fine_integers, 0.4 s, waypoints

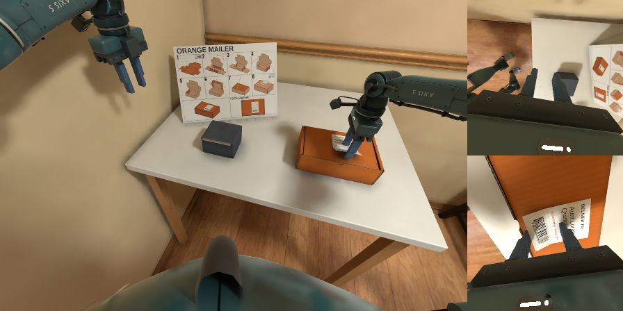R 550 -391 90, -5 2 -100, 94 -34 -5, 55. L 621 227 284, 1 0 -100, 87 -49 1, 30. Base. Head -3 46. Camera 110 -4 528, 70 -4 -72, -5 -100 0
55017,-39078,8974,-25299,-17813,439,5498,62064,22715,28372,27102,15756,31,3023,0,0,0,-511,7978

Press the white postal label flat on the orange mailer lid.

55007,-39278,8574,-25261,-17640,585,5497,61989,22713,28321,27103,15756,27,3098,31,-11,-5,-429,7990
